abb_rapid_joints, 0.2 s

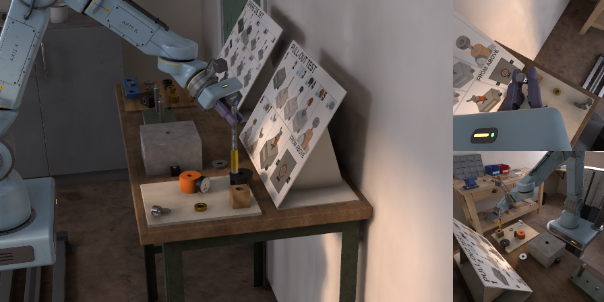R joints -3 18 -11 110 -86 37 -83, 596 -170 211, 51 -63 -59, -78 -63 0, 11. Torso joints 457. Camera 308 -1646 801, 16 90 -40, 98 -19 -2
MoveAbsJ [-2.9,18.2,-11.4,110.2,-86.2,37.0,-83.4], vmax, fine, tool0;
g_MoveTo 10.6;
Set_torso [457.3];

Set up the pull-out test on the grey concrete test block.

MoveAbsJ [-6.5,13.8,-10.0,115.3,-88.9,37.4,-81.7], vmax, fine, tool0;
g_MoveTo 0.0;
